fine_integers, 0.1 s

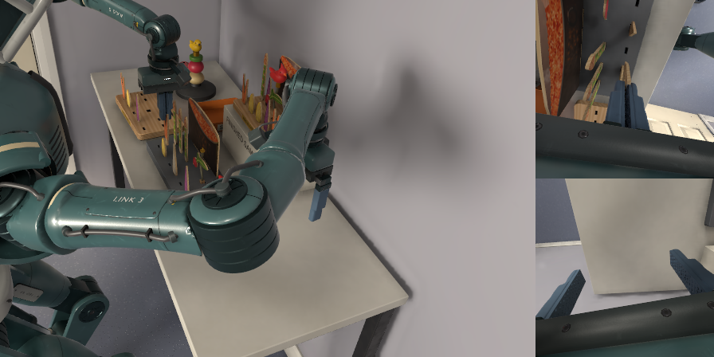R 468 -293 240, 0 0 -100, 0 100 0, 110. L 426 167 165, -1 0 -100, -99 12 1, 3. Base. Camera 15 -776 783, 49 61 -62, 82 -56 10
46809,-29312,23958,4,-31415,-21,11000,42611,16735,16453,20843,-23424,-43,300,0,0,0

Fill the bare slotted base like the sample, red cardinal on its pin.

46814,-29267,23986,3,-31416,-10,11000,42594,20347,18353,20979,-23369,-155,7,-16,29,1
